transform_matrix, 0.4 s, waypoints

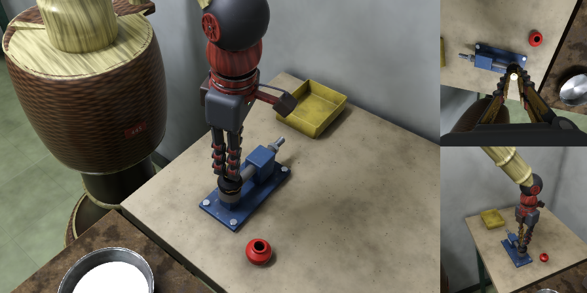R 556 -5 132, -1 1 -100, 42 -91 -1, 18. Camera 886 -322 665, -51 45 -73, 66 75 0
matrix: 0.905 0.425 -0.009 0.556 0.425 -0.905 0.006 -0.005 -0.005 -0.009 -1.000 0.132; gripper: 0.018

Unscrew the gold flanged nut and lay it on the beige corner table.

matrix: 0.203 0.979 -0.004 0.556 0.979 -0.203 0.003 -0.006 0.003 -0.005 -1.000 0.132; gripper: 0.008
